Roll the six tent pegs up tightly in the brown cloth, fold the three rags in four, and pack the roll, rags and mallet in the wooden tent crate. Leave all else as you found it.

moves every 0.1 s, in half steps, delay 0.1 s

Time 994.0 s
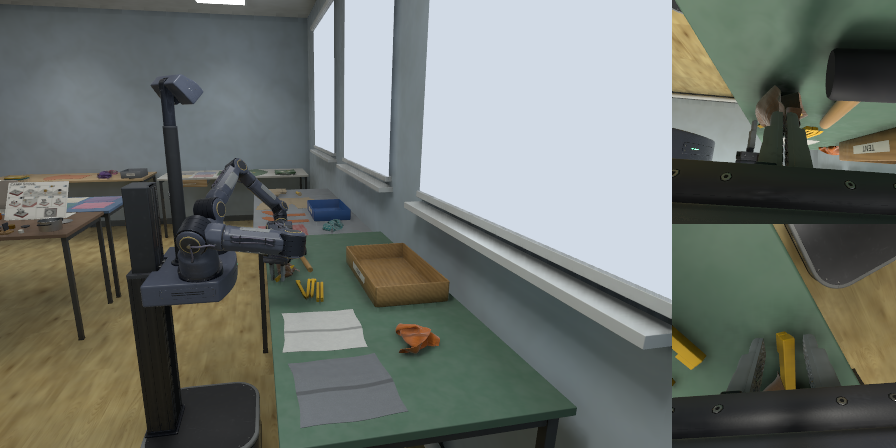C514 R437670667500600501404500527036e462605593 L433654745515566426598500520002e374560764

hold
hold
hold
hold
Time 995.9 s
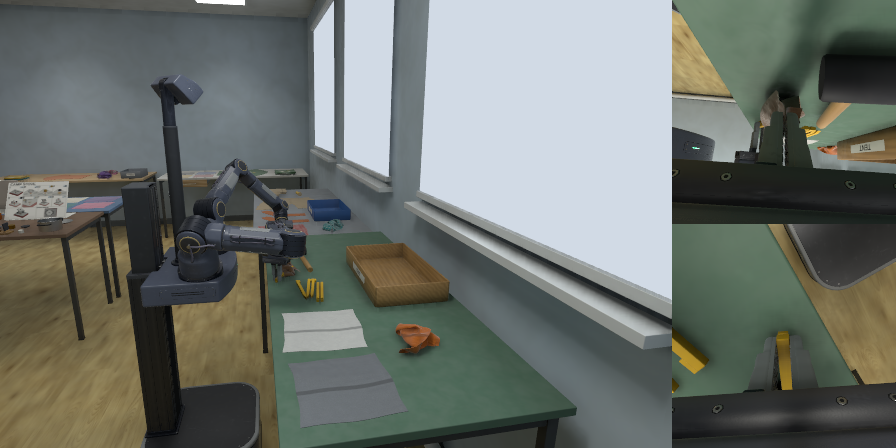C514 R437669666500600500404501528011e462604592 L433653749515566426598500520002e374561765

R495496493 L501496508
R497496493 L498496510
R497496493500500502500 L498496510
R498496491 L498494510
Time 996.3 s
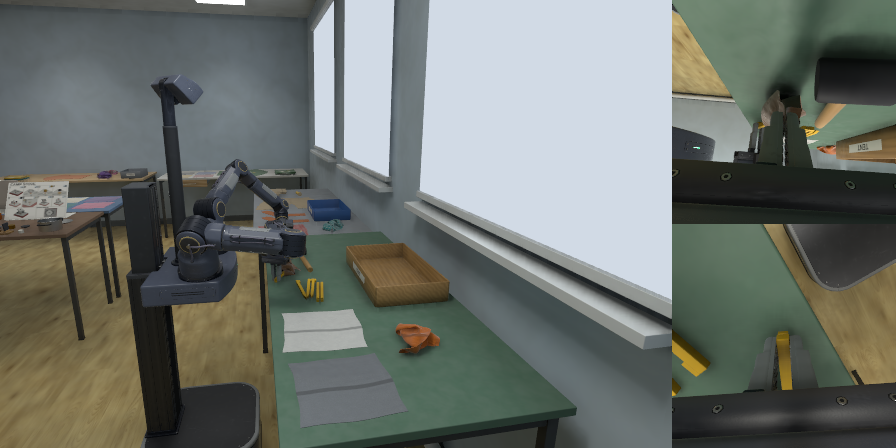C514 R436669664500600500404501528011e462604591 L434653751515566426598500520002e374561765

R498496491 L499494508
R497496493 L499496508
R497496493 L498496510
R497498493 L498496510
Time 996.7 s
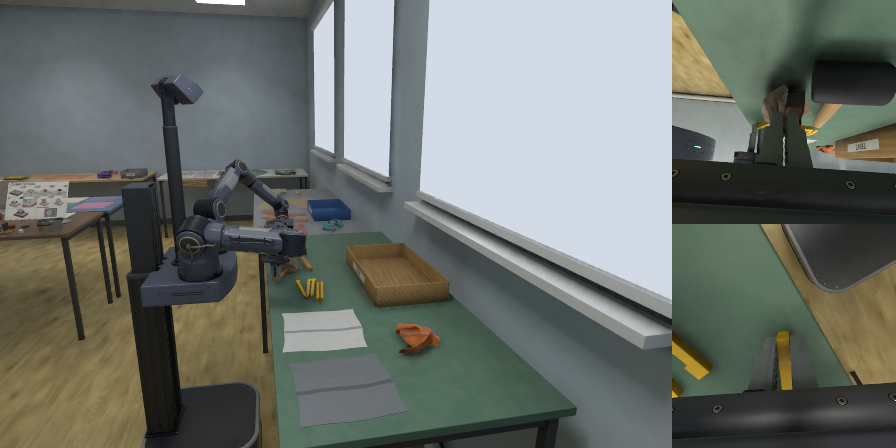C514 R436668663500600500404500528011e462603590 L434652754515566426598500520002e375562765

R497498493 L498496510
R496498491 L498496510
R496496491 L500496510
R497498493 L499496508
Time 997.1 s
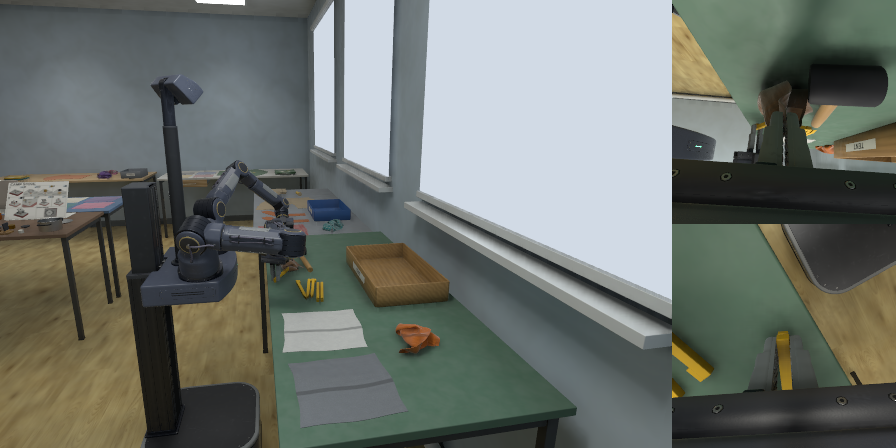C514 R435668662500600500404500528011e462603589 L434651756515566426598500520002e375563765

R499498494 L499496508
R498498491 L498496510
R498496491 L498494510
R497496493 L498494510
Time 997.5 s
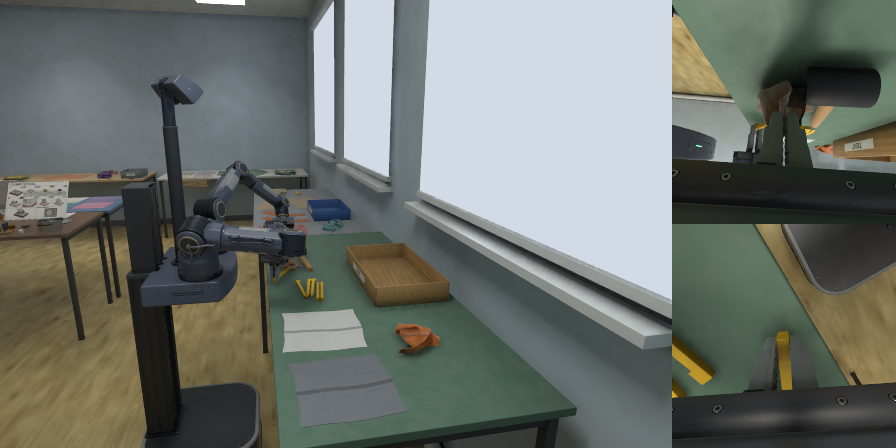C514 R435667661500600500404500528011e462603588 L434651759515566426598500520002e375563766

R497496493 L498496510
R495498493 L501496508
R496498491e499508496 L501496508
R498496491 L499496508
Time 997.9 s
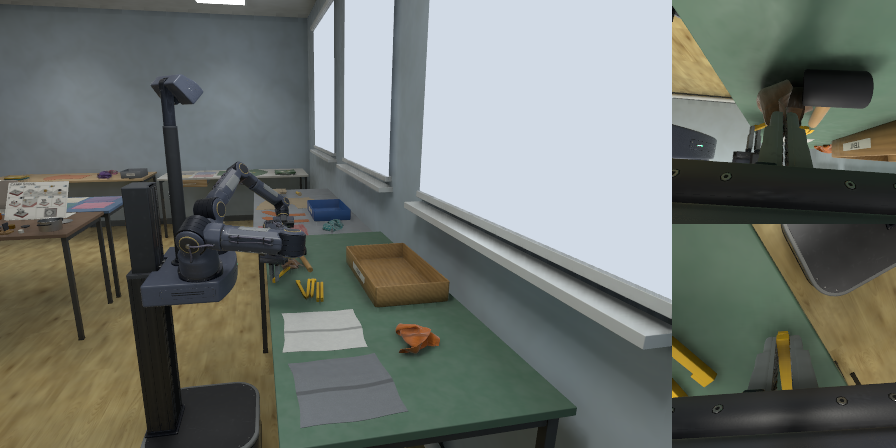C514 R435667660500600500404500528011e462602587 L434650761515566426598500520002e375564766

R497496493 L498496510
R497496493 L498494510
R497498493 L498496510
R498498491 L499496508
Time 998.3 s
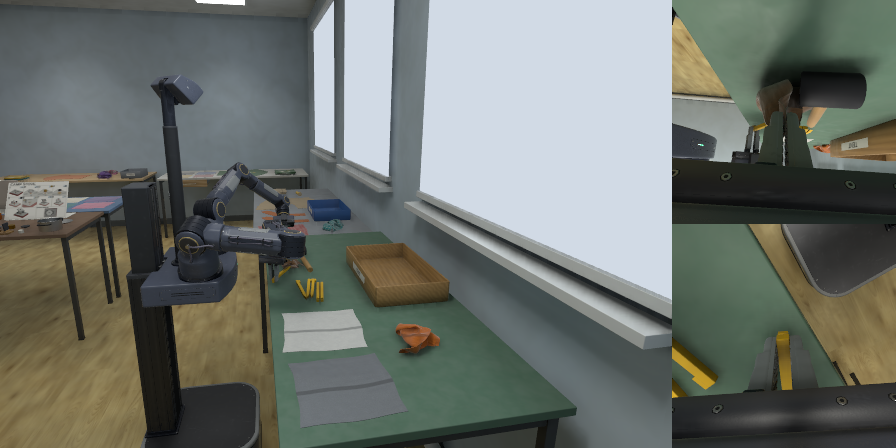C514 R434667659500600500404500528011e462603586 L434650764515566426598500520002e376565766

R498498491 L499494508
R497498493 L498494510
R497496493 L500496510
R497496493 L500496510
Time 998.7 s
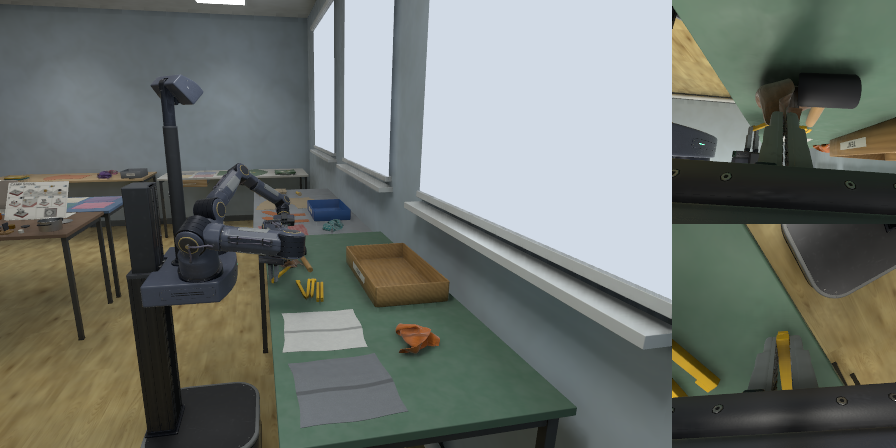C514 R434666657500600500404500528011e462603584 L434649766515566426598500520002e376566767

R497498493 L499496508
R495498493 L499494508
R496498491 L499496508
R498496491 L498496510
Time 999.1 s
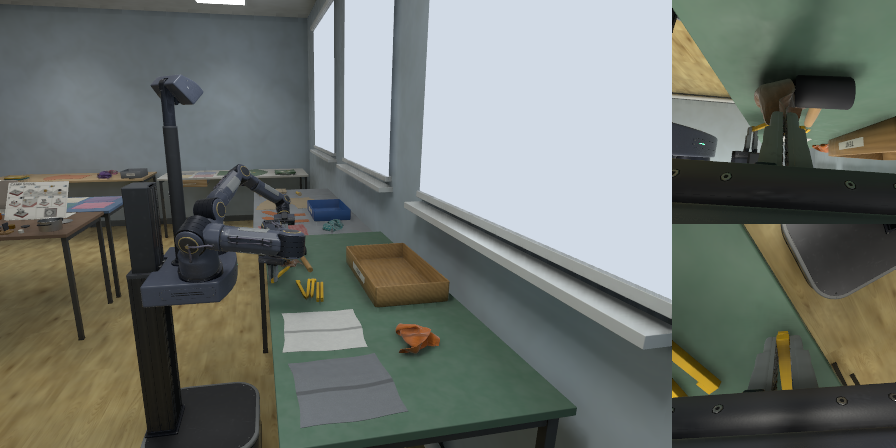C514 R434666656500600500404500528011e462602584 L434649769515566426598500520002e376568767

R497496493 L498496510
R497498495
hold
hold
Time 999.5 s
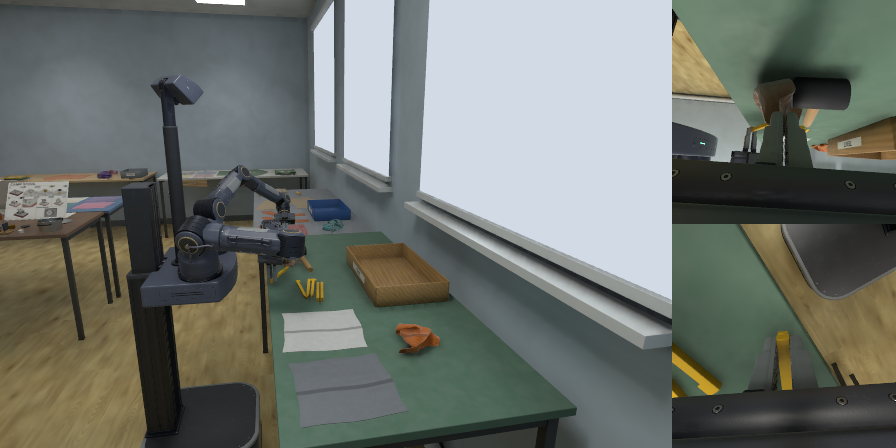C514 R433666655500600500404500528011e462602583 L434648771515566426598500520002e377569767

hold
hold
R505494485502496502500 L502478488
R511488474501492506500 L508458481496500499500
R514486468503492507500e494500454 L509448475
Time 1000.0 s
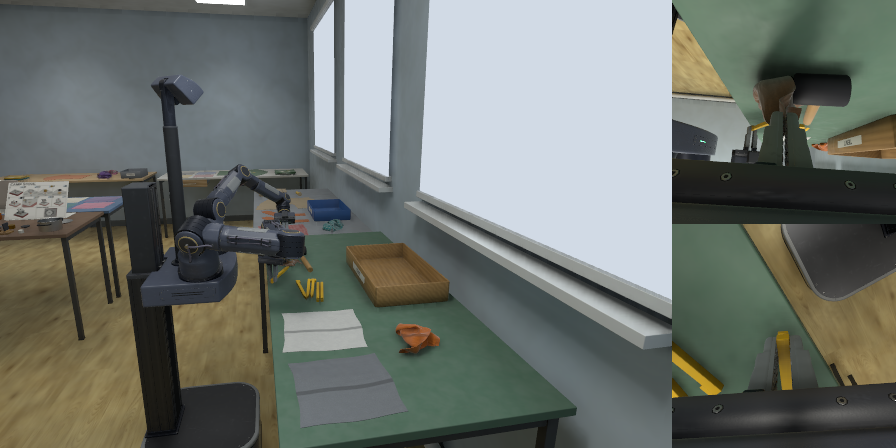C514 R434665654498600500403498526011e462602581 L435646770515566426598500520002e377568767

R516488468503492507500e492504456 L509450475494502499500
R514488468501490508500e491500458 L509450475494502499500
R514486470501490508500e491496460 L509450475494500499500
R512488470503490507500e490496464 L506452477494500499500
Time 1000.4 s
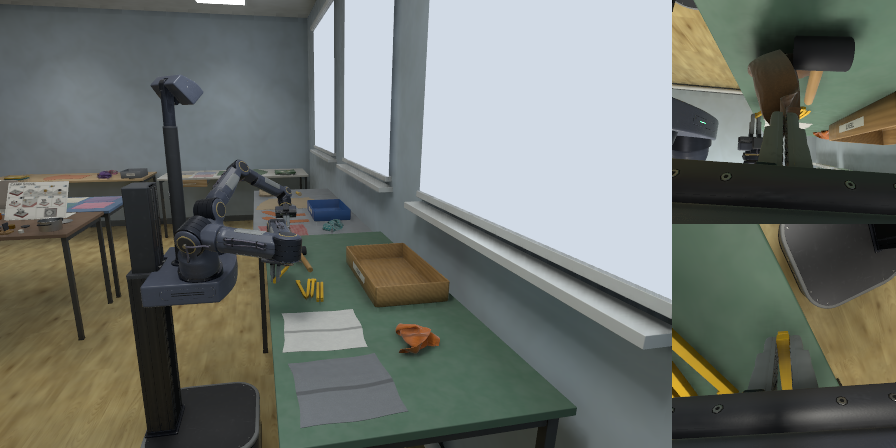C514 R438662647492600501402492519011e460602571 L437635765515563423598500519002e376562765

R514488468503490507500e489500461 L508450477494500499500
R514486468502490509500 L507450475494500499500
R514486468501490508500 L509448473494500497500
R516496466500490510500 L512450466494500497500
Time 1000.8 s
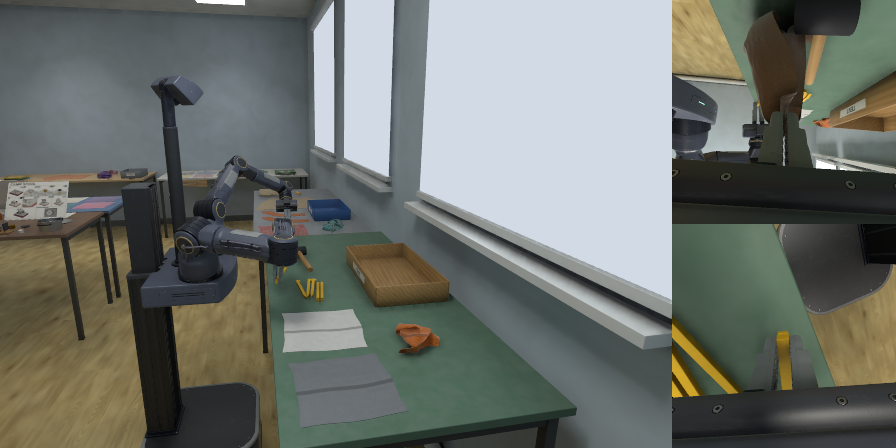C514 R441660641486599502402486512011e458601563 L439625760516559421598500520002e375557762

R518498467499488514500 L516444458492500499500
R519502465501488516500 L517442454492500499500
R519502465501486516500e487516471 L517440452492502499500
R519502465499486514500e489518480 L517442454492502499500
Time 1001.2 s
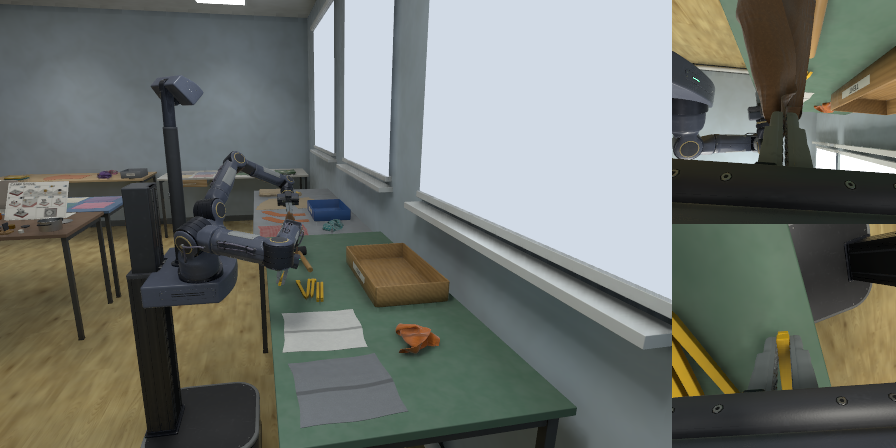C514 R445660634476597500403476503011e455601556 L442614752516555418598500520002e374551759

R519502463499486516500 L517442454492500499500
R519500463499488516500 L517442454492500499500
R517500464499488516500 L517442454492500499500
R519502465499486514500 L517442454490500498500
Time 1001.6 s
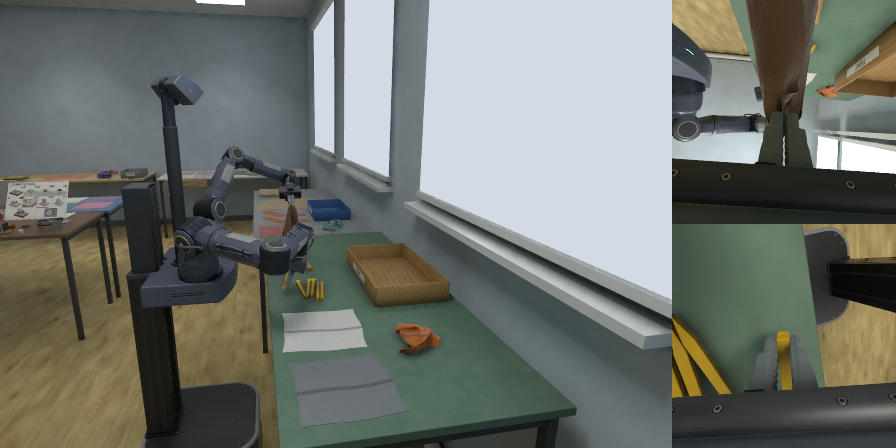C514 R449660627465594497407465494011e453604552 L446602742516550415598500519002e374545755

R519502465499486514500e497496493 L517444454491500496500
R513504474498492512500e500488498 L514446456492500497500
R507508485498496510500e505486507 L512450459492500499500
R504510491499496508500 L510452459492500499500
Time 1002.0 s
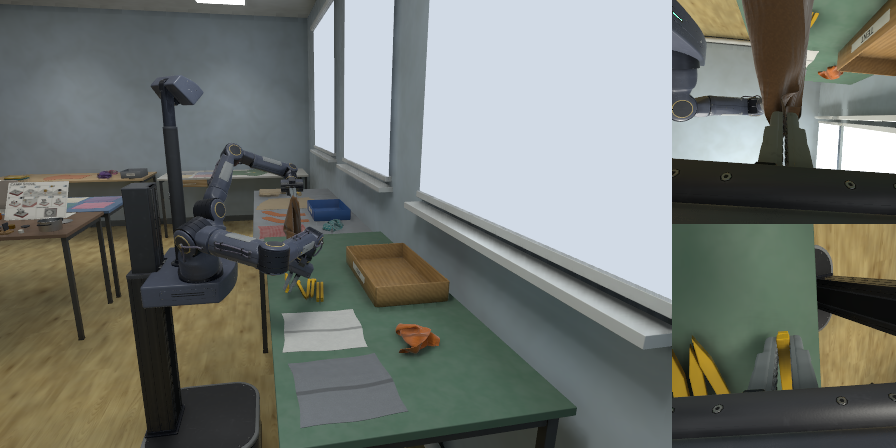C514 R453661620456589493412455487011e453603551 L450590733517545412598500519002e373541751

R506510491499498506500 L510452459492500499500
R504510489499498508500e502498502 L510450457492500499500
R504510489499498508500e502494502 L510452457490500498500
R504508489499496508500e504494509 L512452457491500496500
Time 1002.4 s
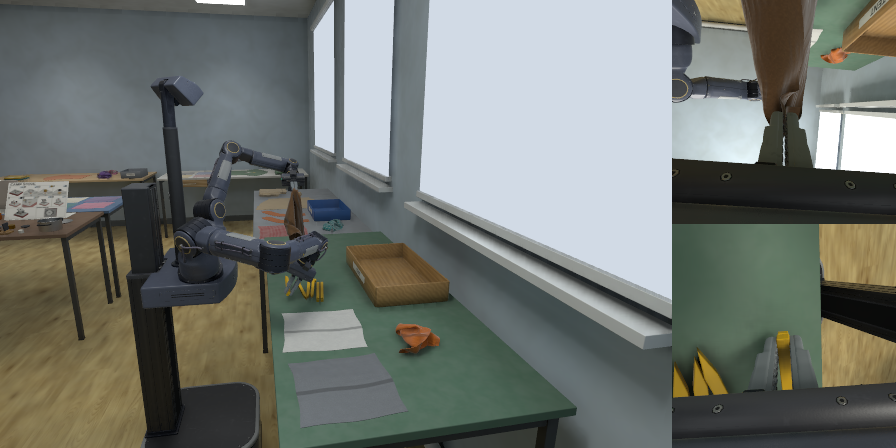C514 R454664618451586491415450486011e453602552 L453580724518539410598500519002e372537748

R504508489499496508500e506492511 L512452459492500499500
R506510489499498508500e506492511 L512452459492500499500
R506508491499498506500e504494509 L509454461492500499500
R501504492e501494504 L505470474
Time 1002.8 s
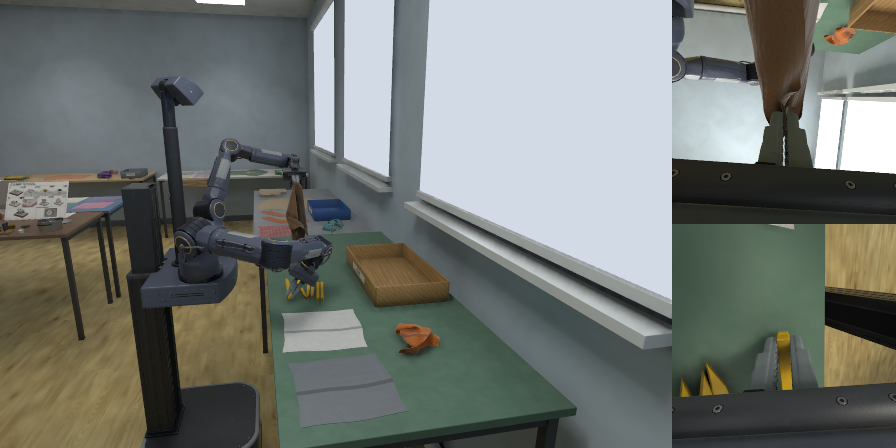C514 R455666616446583489418445485011e454601553 L455570716518533408598500519002e372535745

L500490490
hold
hold
hold
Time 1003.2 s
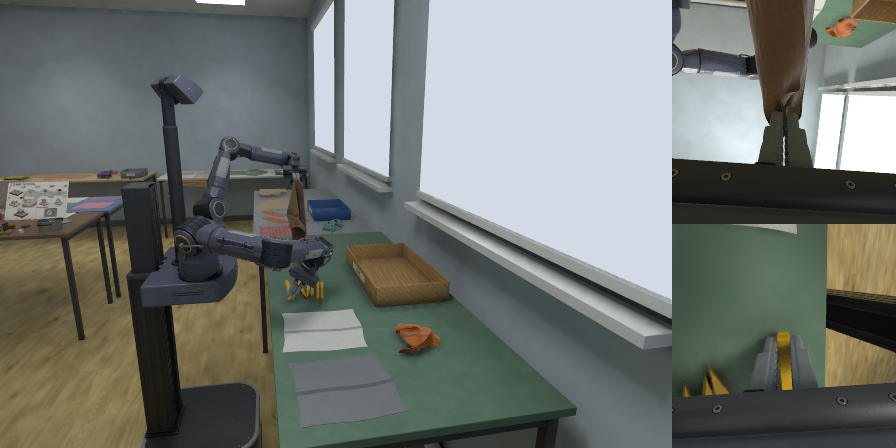C514 R455666616445583489419444484011e454600554 L456568714518532407598500519002e372533744

hold
R498500500
R500502500
R500502500502500502500
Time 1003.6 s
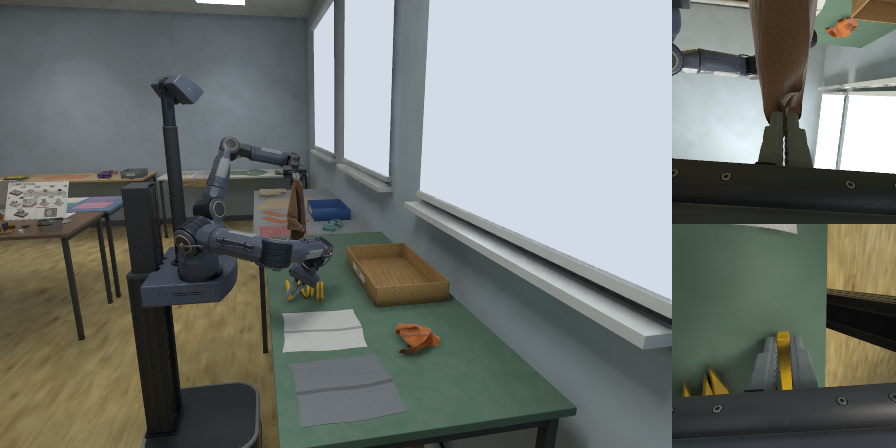C514 R455667616445583489419444484011e454600554 L456568714518532407598500519002e372533744

R498502500
R498504500
R498504500
R498504500
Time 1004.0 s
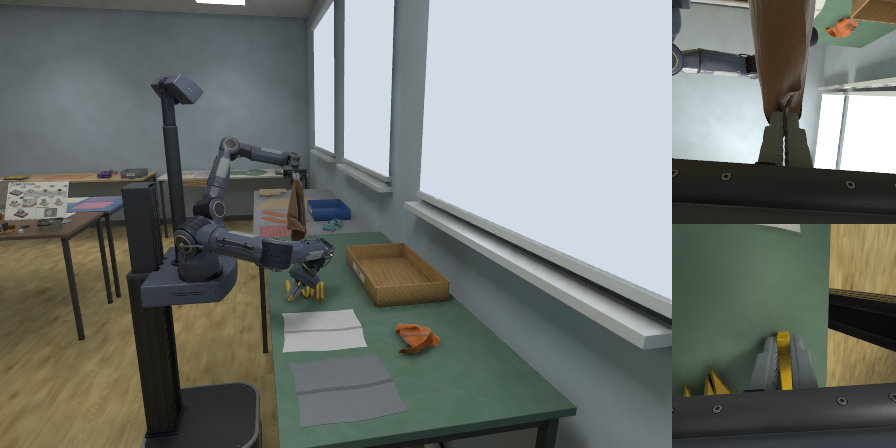C514 R456668616444582489419443484011e454601554 L456568714518532407598500519002e372533744

hold
R498502500
hold
hold
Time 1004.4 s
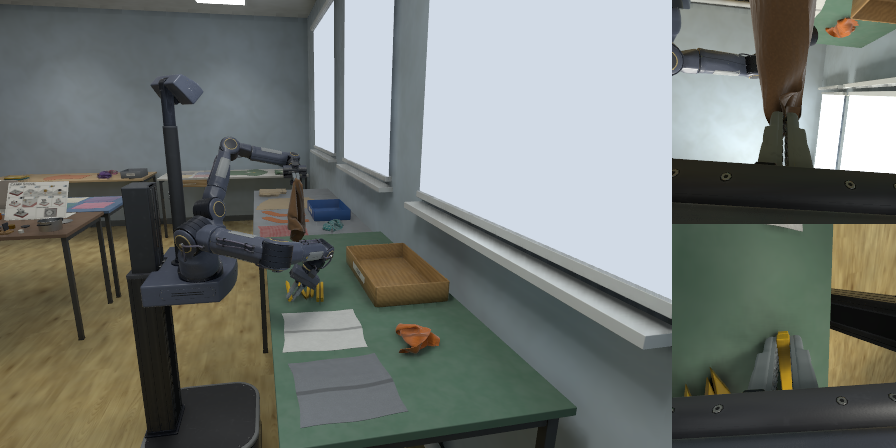C514 R456668616444582489419443484011e454601554 L456568714518532407598500519002e372533744

hold
R496498499500500500510
R494496499500500500512
R492494499
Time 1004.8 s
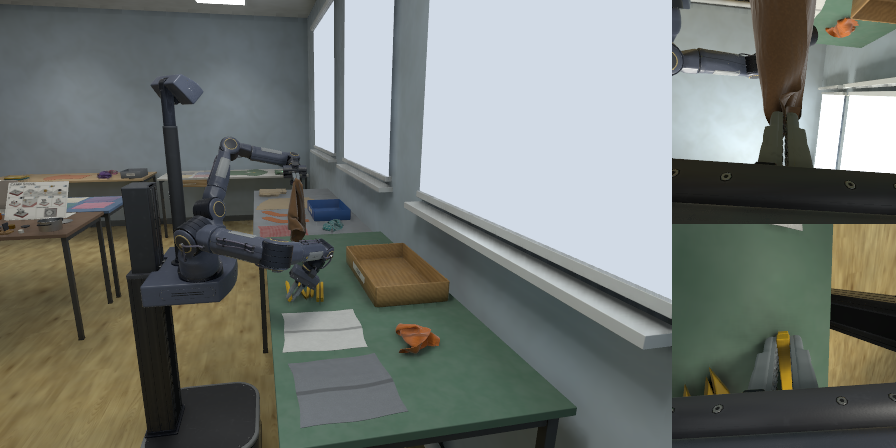C514 R455668616444582489419443484011e454601554 L456568714518532407598500519002e372533744

R494494499
R496496499
hold
hold
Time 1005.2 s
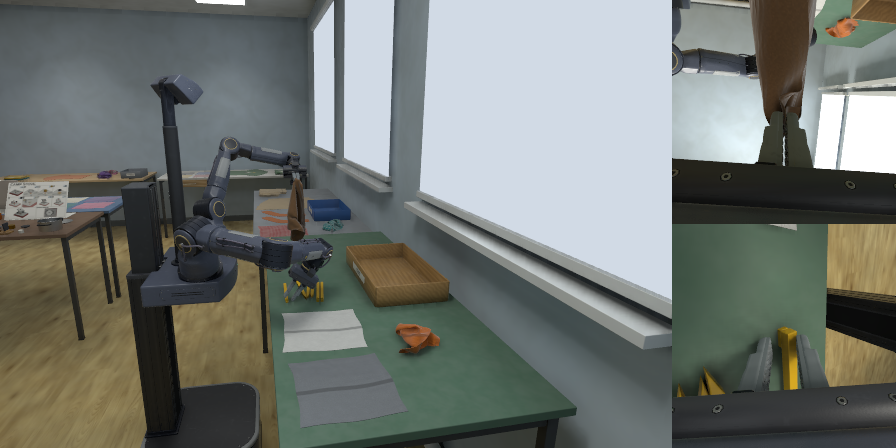C514 R454667616444582489419443484023e454601554 L456568714518532407598500519002e372533744

hold
hold
hold
R510488502501500496504
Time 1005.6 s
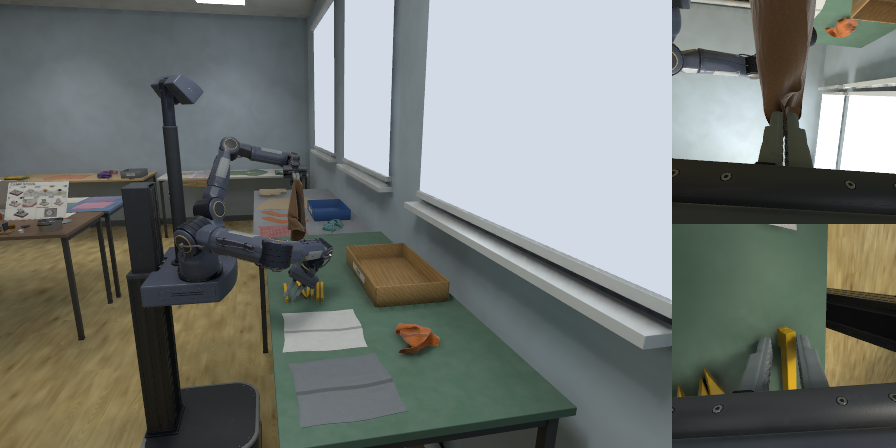C514 R455667616444582489419443484023e454601554 L456568714518532407598500519002e372533744

R520478504502500490506
R523474510503498484500
R516476515504498480500
R511476520505496474500
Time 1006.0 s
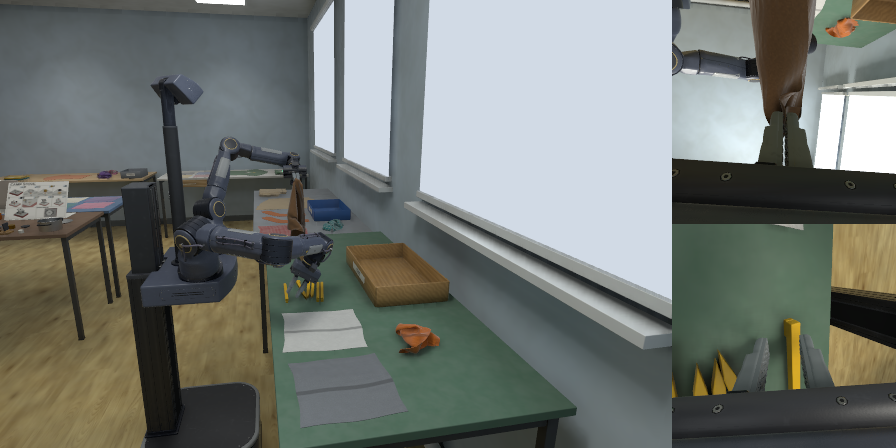C514 R459663618451587490415450482029e454597554 L456568714518532407598500519002e372533744

R508476524507496473500e497476495
R508476524507496473500e498478500
R510476524507498473503e498478500
R507478526507498475500
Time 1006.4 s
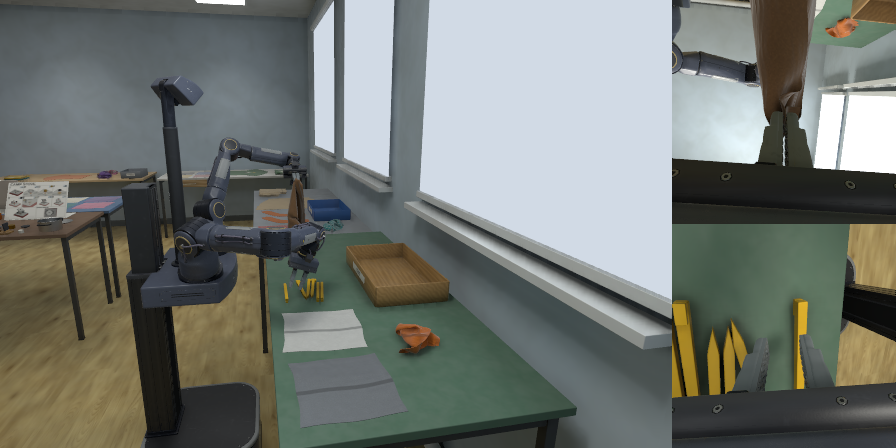C514 R461658623470595493407469478029e454591553 L456568714518532407598500519002e372534744

R507482530506498477500
R504488533503496482500
R504492535503496486500
R503494537504498489500
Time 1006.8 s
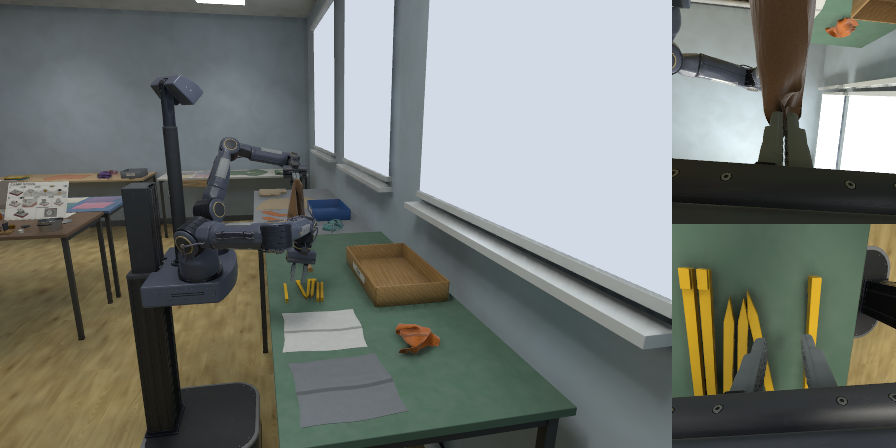C514 R462655630485599496404484475032e455587556 L456568714518532407598500519002e372533744

R504494535504498489500e509498526
R503494537504496489500e510504524
R503494537504496489500
R503492537504498489500
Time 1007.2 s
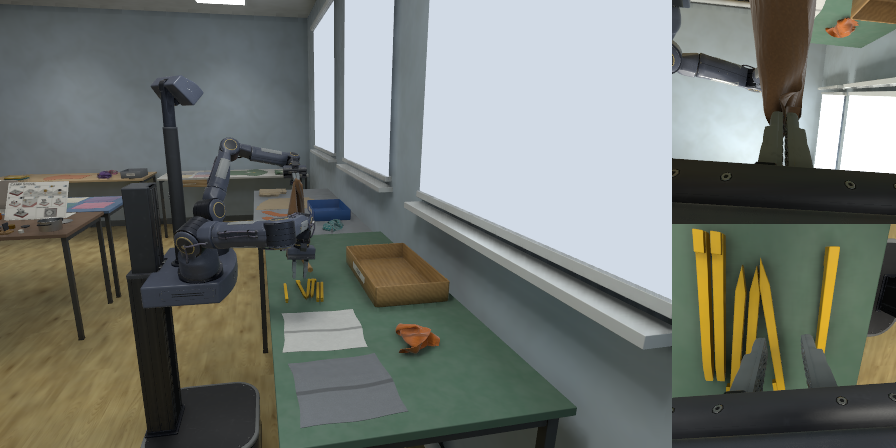C514 R464654638493600498404493473032e457586561 L456568714518532407598500519002e372534744

R502494533502498488500
R500496520501498492500
hold
hold
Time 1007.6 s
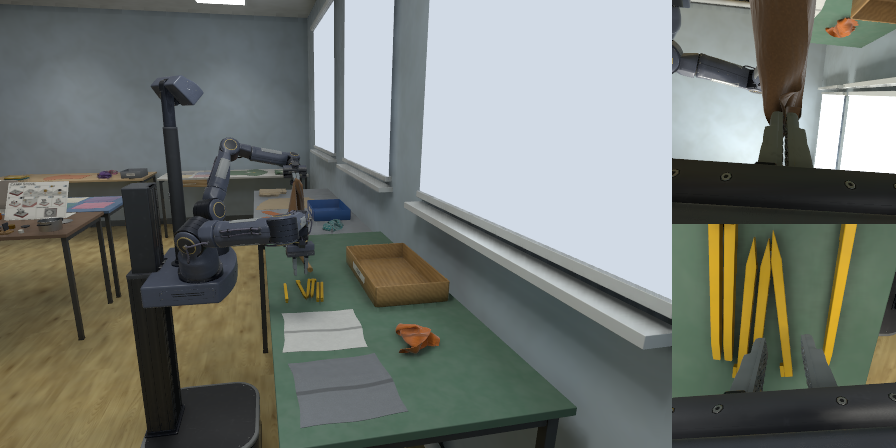C514 R464653644500600499404500472032e458584567 L456568714518532407598500519002e372534744

hold
R498510502500500500497
R497524506500500500493
R497530508
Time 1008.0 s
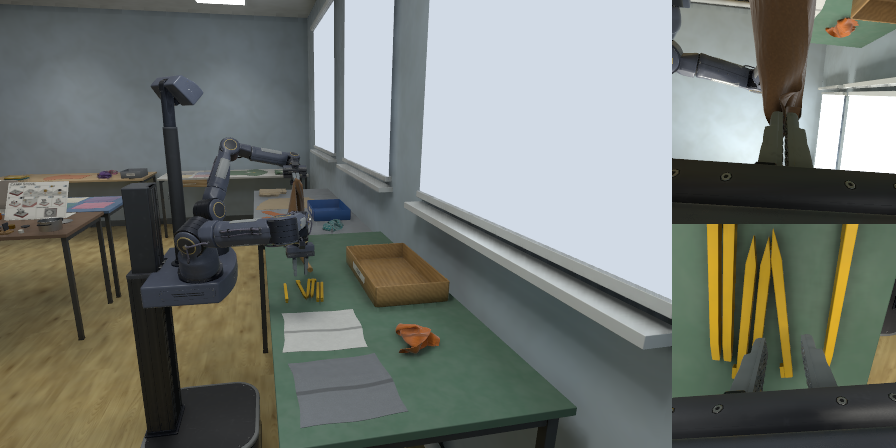C514 R464655644500600500404500471032e458585567 L456568714518532407598500519002e372534744

R497530508502500498489e505526507
R497528508
R497528506
R497530506
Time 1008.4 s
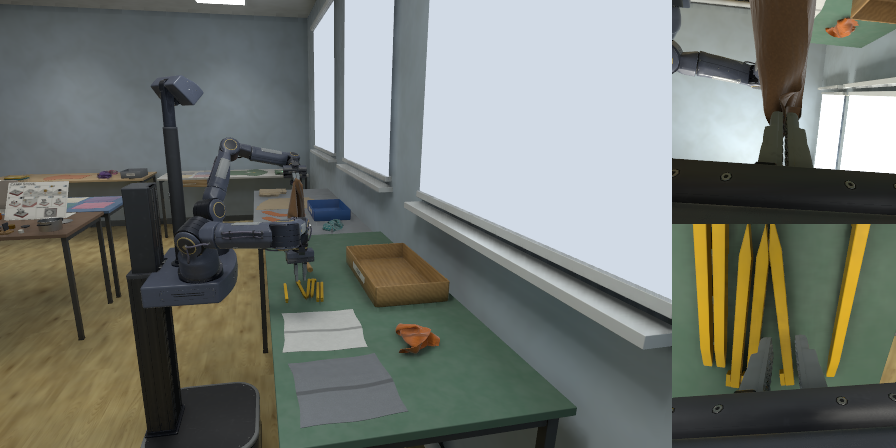C514 R464662646500600500404500472021e459589568 L456568714518532407598500519002e372534744

R497530504500502500500
R498530502
R498528498
R498518498
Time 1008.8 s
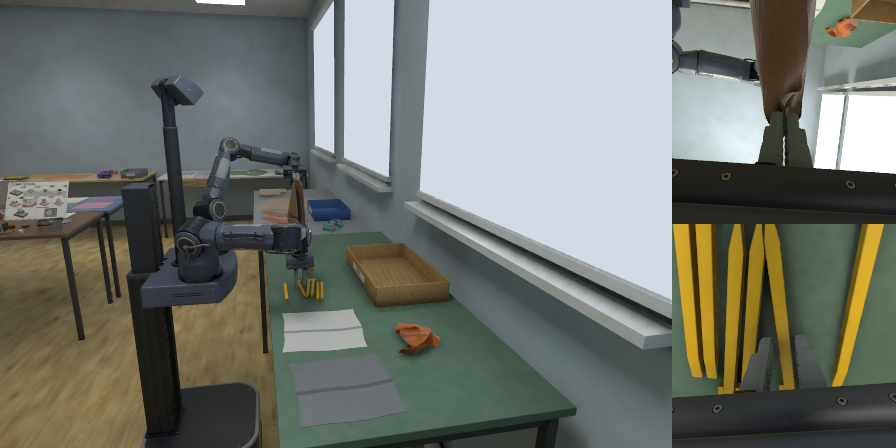C514 R464668647500600500404500472021e460593570 L456568714518532407598500519002e372534744

hold
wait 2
R498498498500500500479
Re500508500
hold
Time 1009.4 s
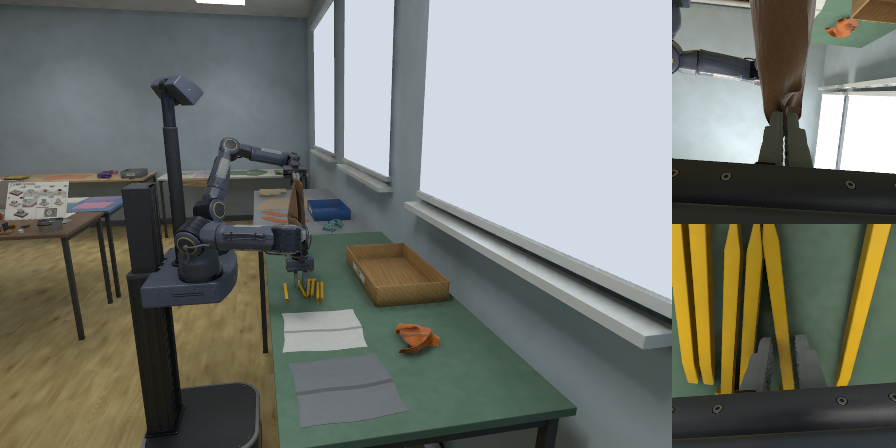C514 R464670647500600500404500472021e460594570 L456568714518532407598500519002e372534744

hold
hold
hold
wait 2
R504482499
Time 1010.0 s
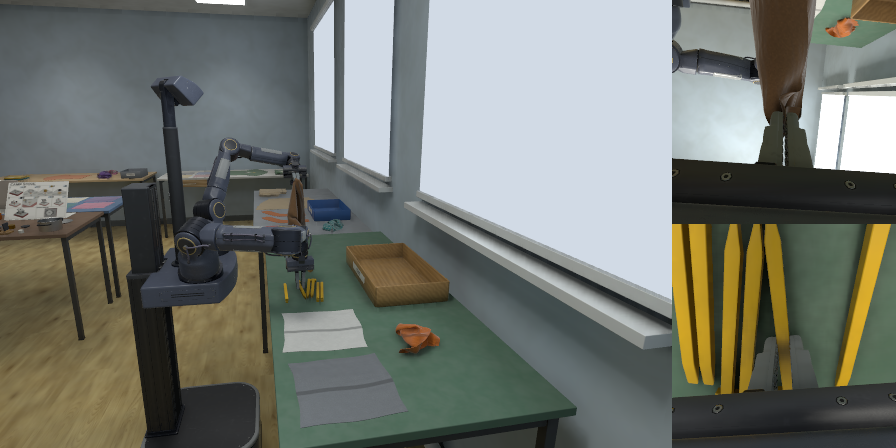C514 R464670647500600500404500472011e460595570 L456568714518532407598500519002e372534744

R508464499500502500500
R513460498500504500500
R517468495500506500500
R528480489500508500500e498494491
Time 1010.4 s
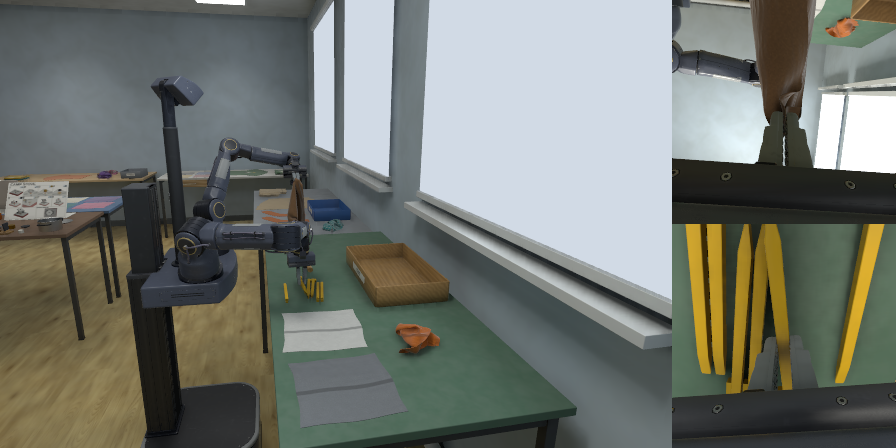C514 R465664647500600500404500474011e460591570 L456568714518532407598500519002e372534744

R537492486500510500500e498502489
R539498485500510500500e499508494
R539500485500510498500
R542500483500510498500
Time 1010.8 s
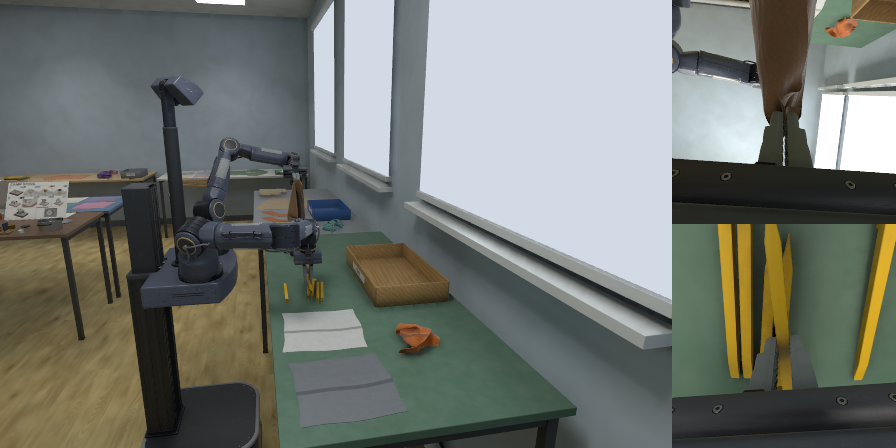C514 R473662645500600500402500480011e459591568 L456568714518532407598500519002e372534744

R542498483500510500500
R541498485500510500500
R539498485500510498500
R539498485500510498500
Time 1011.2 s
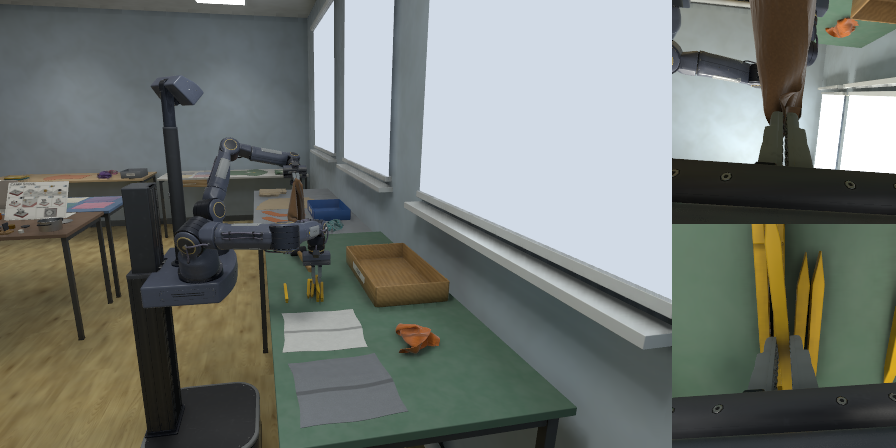C514 R482662642500600500401500488011e459591567 L456568714518532407598500519002e372534744

R539500485500510500500e502512502
R534512490500508500500
R527524495
R516532501
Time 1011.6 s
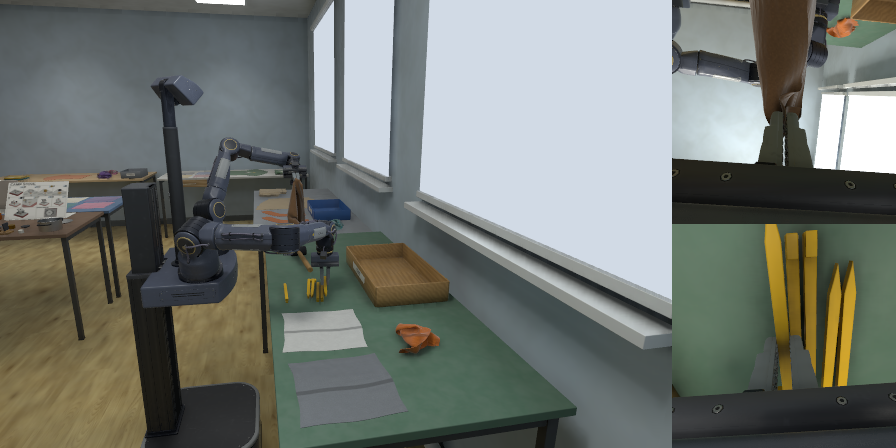C514 R490663639500600500400500495011e459592568 L456568714518532407598500519002e372534744

R508534501
R502524500
R500508498
hold
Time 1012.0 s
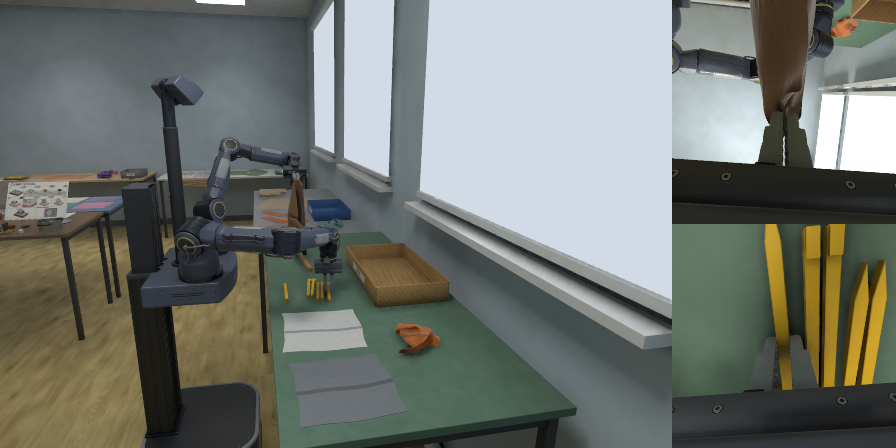C514 R493670639500600500400500495011e460596569 L456568714518532407598500519002e372534744

hold
R498498498500500500510
R498498500500500500507
hold
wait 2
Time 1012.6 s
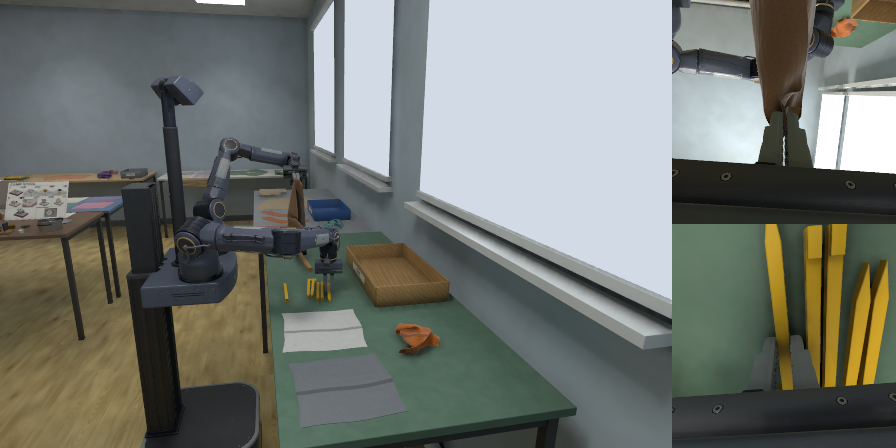C514 R493670639500600500400500495018e460596570 L456568714518532407598500519002e372534744

hold
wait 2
R498476498
R496456499500502500504e498480498
R488456510e501482506
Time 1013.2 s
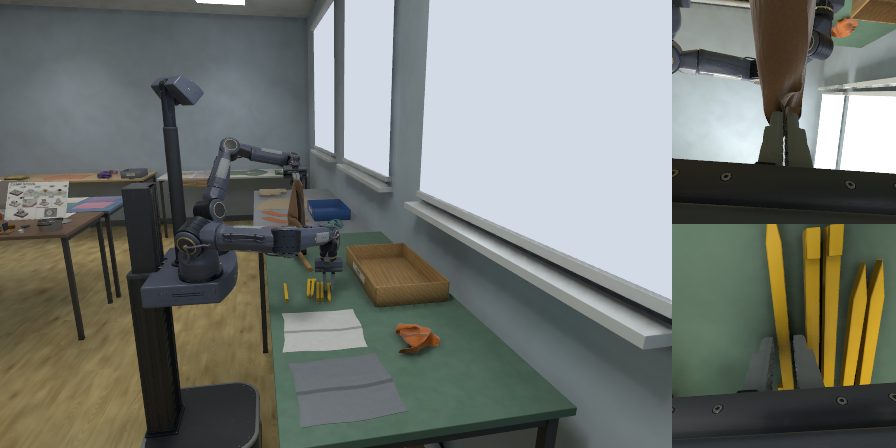C514 R493667639500600500400500495018e460595569 L456568714518532407598500519002e372534744

R480470521500502500509e503488515
R473478534e504490521
R468488539500502500506e506500525
R466490543
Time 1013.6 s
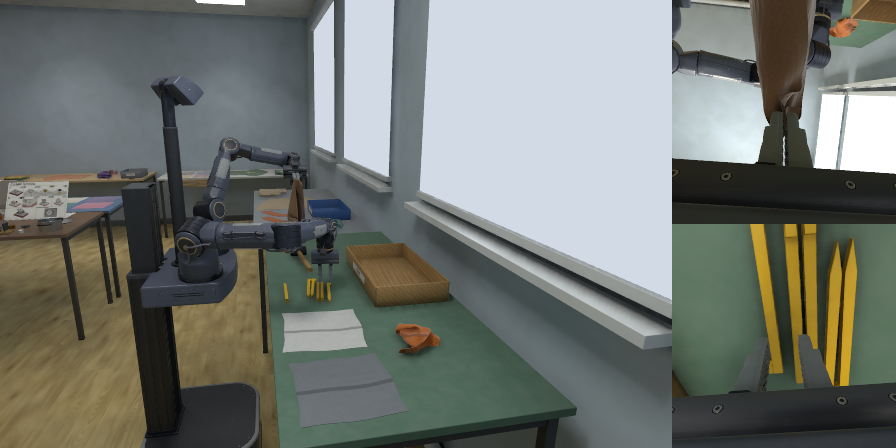C514 R489661645500600500400500496032e460591571 L456568714518532407598500519002e372534744

R466490543500502500506
R466490543
R466492543500500500506
R468496543500500500500
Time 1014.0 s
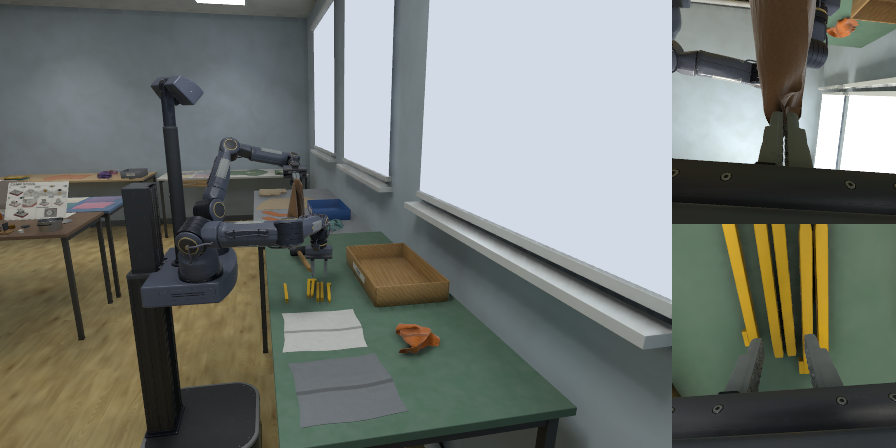C514 R482659654500600500400500498044e461590578 L456568714518532407598500519002e372534744

R470504541500500500505e504510535
R470508541
R472510540
R483506525
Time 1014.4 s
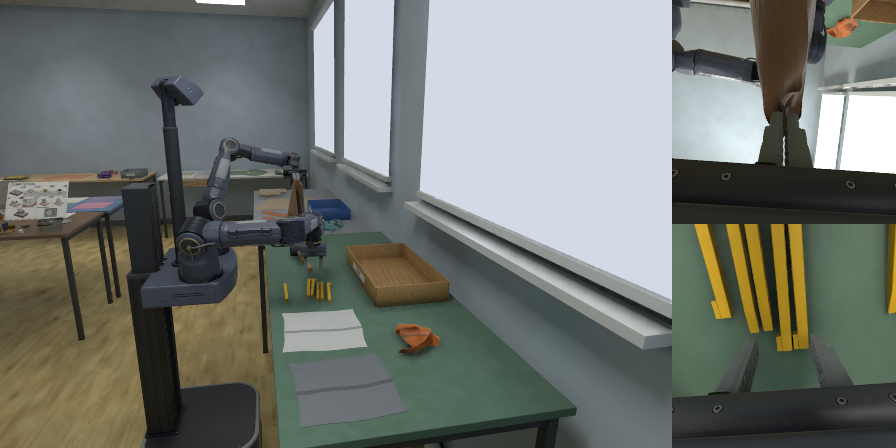C514 R476660663500600500400500497050e462591586 L456568714518532407598500519002e372534744

hold
R498498498
hold
hold
